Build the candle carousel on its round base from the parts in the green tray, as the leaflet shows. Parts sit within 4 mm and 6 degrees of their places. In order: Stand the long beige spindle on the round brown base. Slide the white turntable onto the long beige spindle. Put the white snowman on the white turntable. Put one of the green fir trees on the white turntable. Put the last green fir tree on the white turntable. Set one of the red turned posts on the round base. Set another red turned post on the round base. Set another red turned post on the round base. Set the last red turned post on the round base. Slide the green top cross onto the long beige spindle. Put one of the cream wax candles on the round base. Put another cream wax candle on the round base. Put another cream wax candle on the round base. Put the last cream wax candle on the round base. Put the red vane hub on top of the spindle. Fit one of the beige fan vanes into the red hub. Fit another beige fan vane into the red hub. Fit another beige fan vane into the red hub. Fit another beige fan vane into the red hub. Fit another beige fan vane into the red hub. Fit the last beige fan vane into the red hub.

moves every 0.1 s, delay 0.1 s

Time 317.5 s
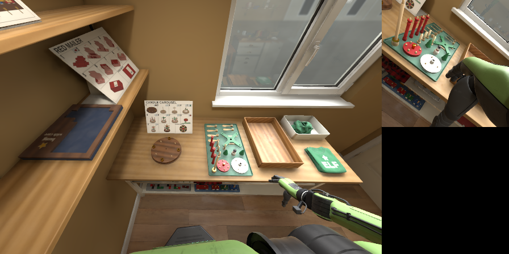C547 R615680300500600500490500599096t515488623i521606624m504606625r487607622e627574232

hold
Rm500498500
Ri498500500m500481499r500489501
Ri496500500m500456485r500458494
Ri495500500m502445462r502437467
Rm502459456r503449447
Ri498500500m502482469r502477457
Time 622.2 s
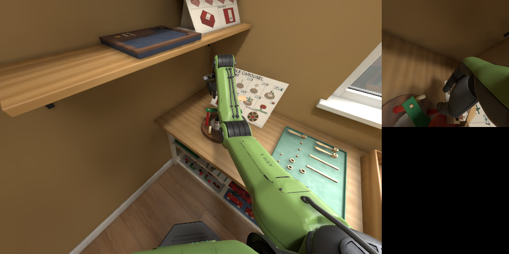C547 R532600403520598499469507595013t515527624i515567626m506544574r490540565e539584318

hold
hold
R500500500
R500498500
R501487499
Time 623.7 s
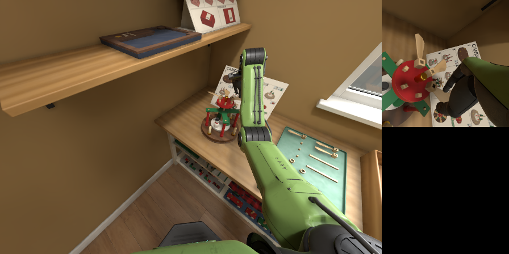C547 R568594391531595494489509599013t515527624i515567626m506544574r490540565e559590314

R549514484499511496500
R549514485500511495500
R549513485500511495500
R549513484500512495500
R549513484500512495500
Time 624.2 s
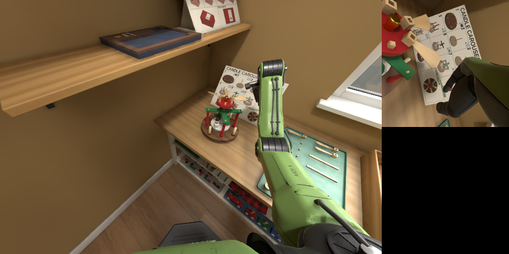C547 R594601383536592487511510599013t515527624i515567626m506544574r490540565e574595307

R549513485500512496500
R549513485500512496500
R549514484500512496500
R549513484501511495500
R549513484501511496500
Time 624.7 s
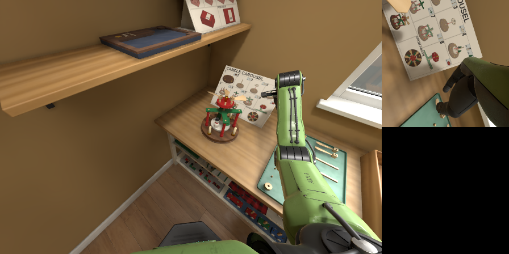C547 R620608375539589479533508594013t515527624i515567626m506544574r490540565e588596299

R548513484501511496500
R549513484501511496500
R548513485502510496500
R548513485502509496500
R545512485501508497500
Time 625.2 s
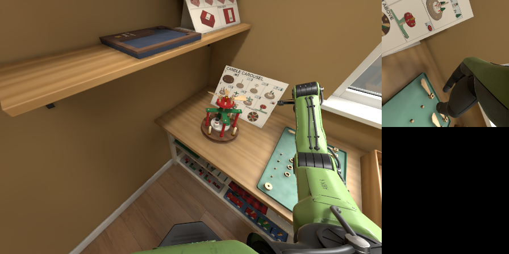C547 R646615368540587473550503586013t515527624i515567626m506544574r490540566e598593292

R537510487501506497500
R528507491501504497500
R515504495501502498500
hold
hold
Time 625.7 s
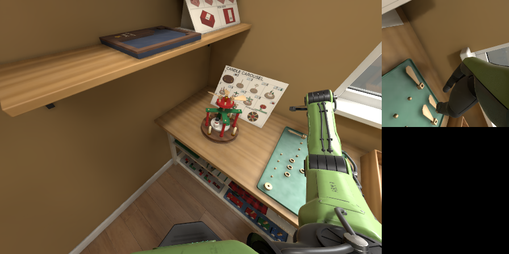C547 R658618364541587472556500583013t515527624i515567626m506544574r490540565e601591289

hold
B504500497
B515500491
B531499481
R500502503 B545499470
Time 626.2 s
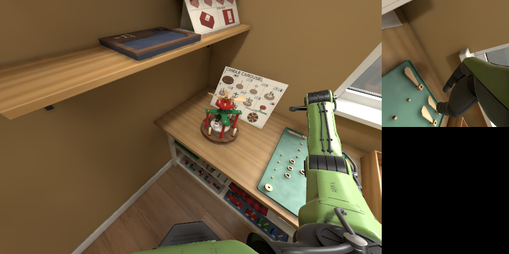C547 R658617364542587472556500583013t515527624i515567626m506544574r490540565e602592291

B553498464
B555498464
B551498466
B542498473
B528499482
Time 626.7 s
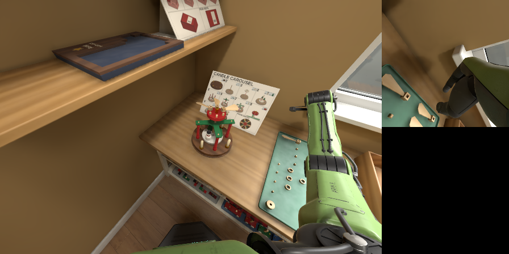C547 R659618363542586472556500583013t515527624i515567626m506544574r490540565e602591288

R499498498
hold
R499497497
hold
hold
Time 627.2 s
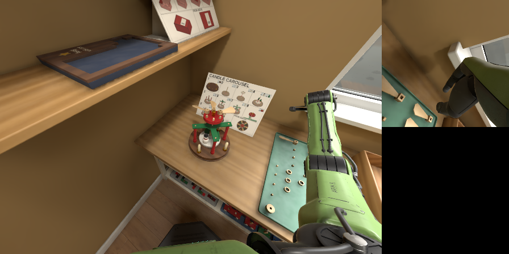C547 R658617364542587472556500583013t515527624i515567626m506544574r490540565e602591290

hold
hold
hold
hold
hold
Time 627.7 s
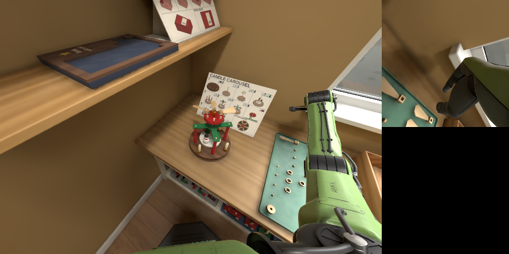C547 R658618363542587472556500583013t515527624i515567626m506544574r490540565e602591289

R500511500
R501524500500499500500
R501536500500498500500
R502543500500497500500
R501545500500496500500
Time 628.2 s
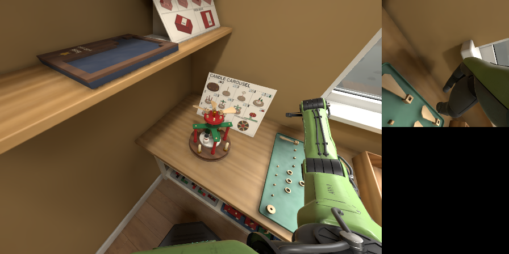C547 R659631363542586473554500584013t515527624i515567626m506544574r490540565e600595287

R500543499500496500500
R499536499500496500500
R500526500501496500500
R500514500
R499505500500499500500
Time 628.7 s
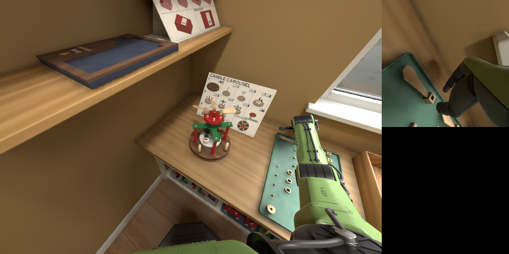C547 R659648363544586476548500587013t515527624i515567626m506544574r490540565e598600286

hold
hold
hold
R501507501500499500500
R501515501501498500500
R500518501501498501500
